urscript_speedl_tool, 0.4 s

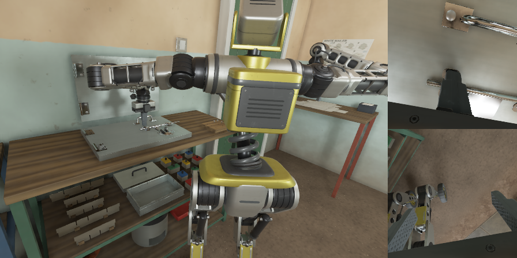R 546 160 904, 0 100 0, 100 0 2, 110. L -244 365 974, 0 100 0, 77 0 64, 0. Base. Camera 415, 2 36 93, 100 -6 0

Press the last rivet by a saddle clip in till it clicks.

speedl(in_tool([0.000, 0.000, 0.000, 0.00, 0.00, 0.00]), a=5) # right
rq_move(0) # right
speedl(in_tool([-0.001, -0.001, 0.044, 0.00, 0.00, 0.00]), a=5) # left
rq_move(255) # left
set_base([0.000, 0.000, 0.000])
